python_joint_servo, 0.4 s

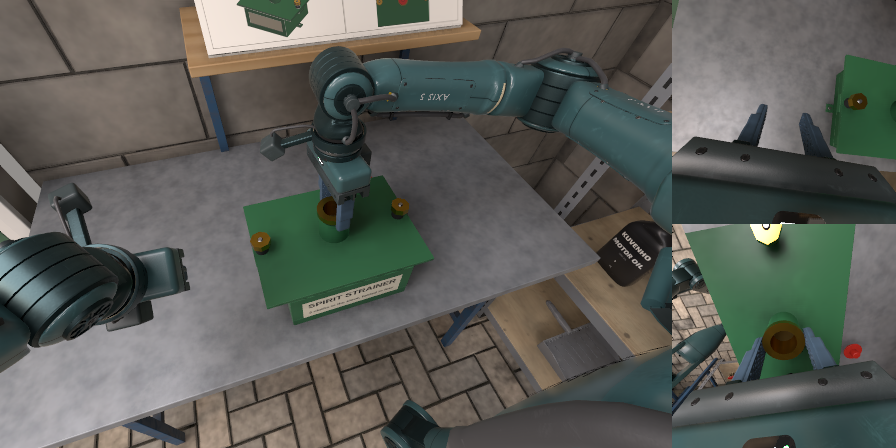R joints 71 46 -71 108 -101 98 -8, 439 -192 148, 1 1 -100, 92 -39 0, 53. L joints 99 35 -110 108 67 -50 -127, 516 63 159, 45 -29 -85, -52 -85 1, 46. Torso joints 408. Base. Camera 205 77 552, 41 -48 -78, -74 -68 3
right.servo_j([1.235, 0.801, -1.238, 1.886, -1.768, 1.715, -0.142])
right.gripper.move(0.053)
left.servo_j([1.731, 0.604, -1.924, 1.888, 1.166, -0.881, -2.218])
left.gripper.move(0.046)
torso.move(0.408)
base.move(0.000, 0.000, 0.000)

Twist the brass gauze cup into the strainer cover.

right.servo_j([1.226, 0.796, -1.246, 1.873, -1.774, 1.709, -0.148])
right.gripper.move(0.043)
left.servo_j([1.730, 0.603, -1.923, 1.884, 1.168, -0.880, -2.221])
